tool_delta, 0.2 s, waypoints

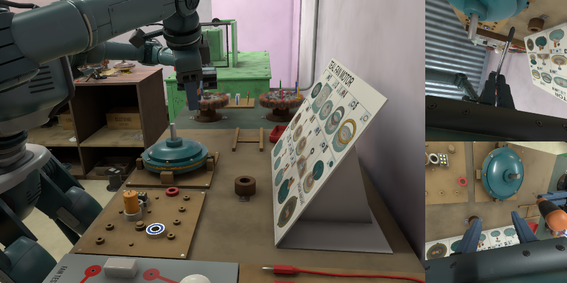R -53 165 700, 2 91 41, -15 -40 90, 55. L -54 204 857, -1 26 -97, 100 0 -1, 5. Base. Camera 386, -2 36 93, 100 5 0

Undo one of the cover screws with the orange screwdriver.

R482518480486499491500 L500500499500500500495 B500500500
